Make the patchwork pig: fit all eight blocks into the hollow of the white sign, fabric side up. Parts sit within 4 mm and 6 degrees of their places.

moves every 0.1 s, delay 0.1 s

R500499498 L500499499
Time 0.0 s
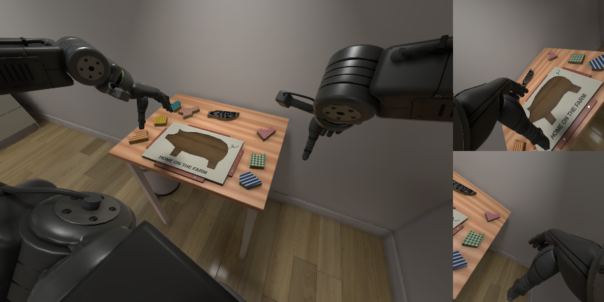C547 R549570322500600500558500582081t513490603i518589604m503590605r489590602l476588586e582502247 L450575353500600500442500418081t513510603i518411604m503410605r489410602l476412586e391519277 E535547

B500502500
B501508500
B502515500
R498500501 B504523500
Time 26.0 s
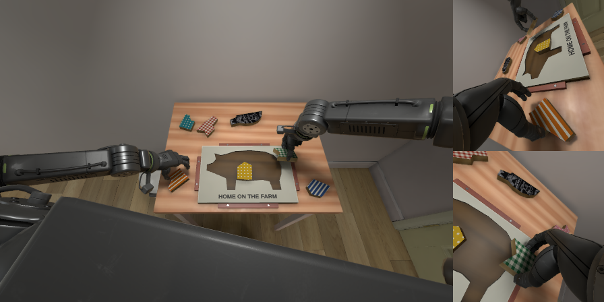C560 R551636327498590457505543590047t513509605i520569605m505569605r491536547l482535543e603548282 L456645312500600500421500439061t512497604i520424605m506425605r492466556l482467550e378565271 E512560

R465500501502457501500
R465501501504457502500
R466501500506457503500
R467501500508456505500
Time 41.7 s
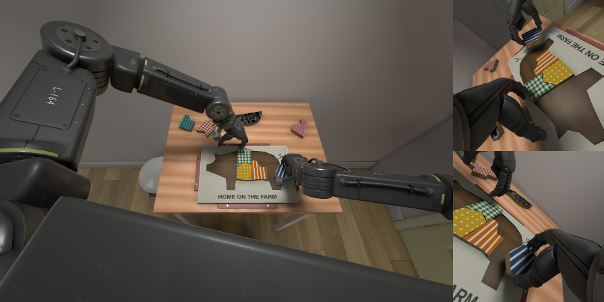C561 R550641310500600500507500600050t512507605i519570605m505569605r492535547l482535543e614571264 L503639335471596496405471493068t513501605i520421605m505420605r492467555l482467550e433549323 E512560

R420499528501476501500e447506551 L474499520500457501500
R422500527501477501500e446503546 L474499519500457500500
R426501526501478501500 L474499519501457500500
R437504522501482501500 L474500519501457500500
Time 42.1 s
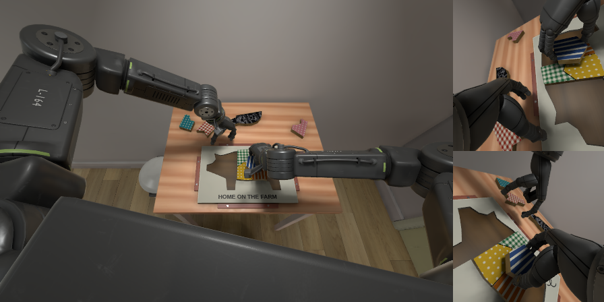C561 R525641319500600499481501598050t512507605i519570605m505569605r492535547l482535543e597573281 L495639342474595482419469450068t513501605i520421605m505420605r492467555l482467550e426549321 E512560

R451508517500486501500 L474500519502457500500
R468509510500491501500 L474500519503457499500
L475499519503457499500
R494503501 L475500518504458499500
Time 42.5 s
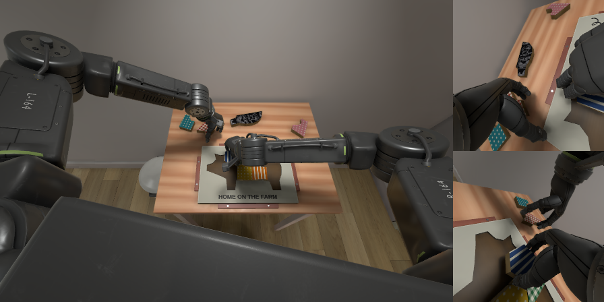C561 R504643327500600499461501592050t512507605i519570605m505569605r492535547l482535543e584575289 L487639348487595473455470416068t513501605i520421605m505420605r492467555l482467550e421550319 E512560

R499501500501499500500 L475500518504458500500e494506497
R500500500 L475500518505458501500e496504498
L474501518506457501500e501506500
L475501517507457502500e503506501
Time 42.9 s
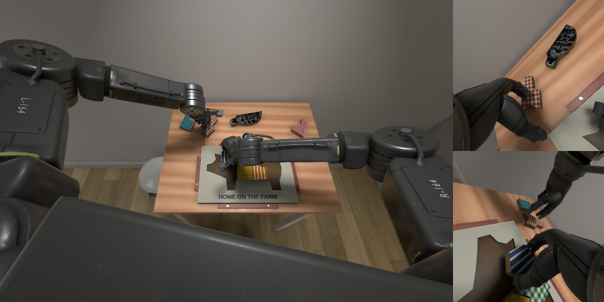C561 R502644327500600500459500591050t512507605i519570605m505569605r492535547l482535543e582576290 L479639355501596474498474404068t513501605i520421605m505420605r492467555l482467550e418552317 E512560

L475501517507457503500e506507502
L476501517507457503500e512503505
L476501517507458504500e515504506
L476501517507458506500e519504507
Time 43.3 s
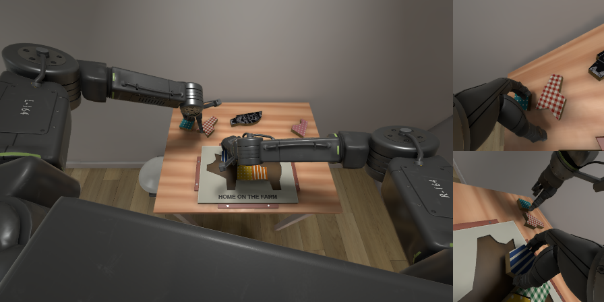C561 R502644328500600500459500591050t512507605i519570605m505569605r492535547l482535543e582576290 L471640361509598483544481412068t513501605i520421605m505420605r492467555l482467550e419554317 E512560

L477502516507458507500e525500509
L478504516506459508500e532501511
L479507515506461509500e537502511
L482510514505466508500e536506509
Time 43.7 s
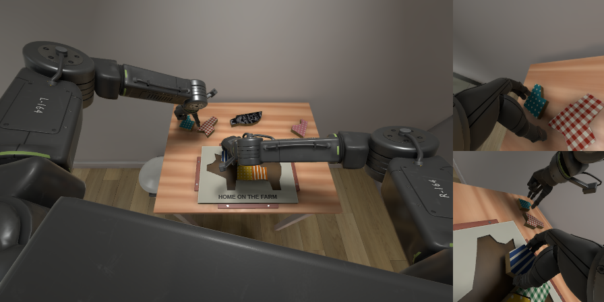C561 R502644328500600500459500591050t512507605i519570605m505569605r492535547l482535543e582576290 L464641366509599493576489436068t513501605i520421605m505420605r492467555l482467550e425554320 E512560

L486513510504474507500e531510506
L491512506502483505500
L496507503501491503500
hold
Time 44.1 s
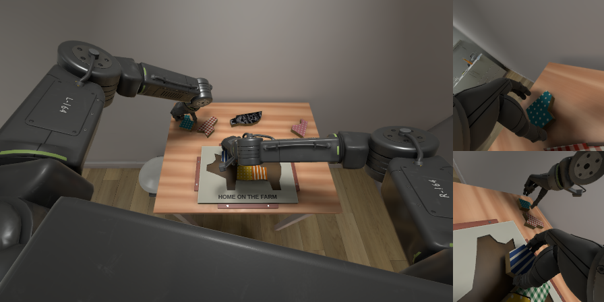C561 R502644327500600500459500591050t512507605i519570605m505569605r492535547l482535543e582576289 L458644371502600499594498467068t513501605i520421605m505420605r492467555l482467550e435556322 E512560

hold
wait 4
R501499498 L501499499
R502499498
hold
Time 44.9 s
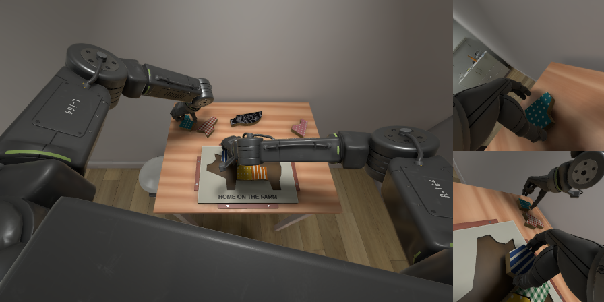C561 R502644327500600500459500591050t512507605i519570605m505569605r492535547l482535543e582576289 L457646372500600500596500472068t513501605i520421605m505420605r492467555l482467550e436557322 E512560

hold
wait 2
R500500500 L501500499
R500501501500501501500 L502501499
R499503501 L502502499
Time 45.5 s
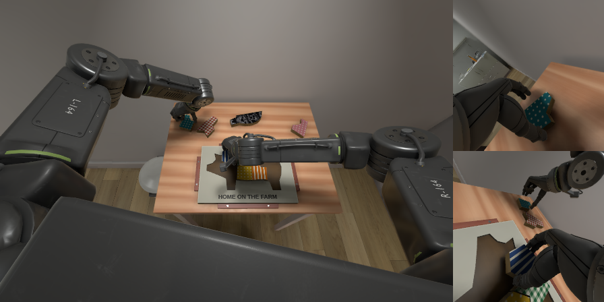C561 R503644327500600500459500591050t512507605i519570605m505569605r492535547l482535543e583576289 L458646372500600500596500472068t513501605i520421605m505420605r492467555l482467550e436557322 E512560

R500505501 L501504499
R500506500 L501506499
R501506499 L500506499
R501506498 L500506499
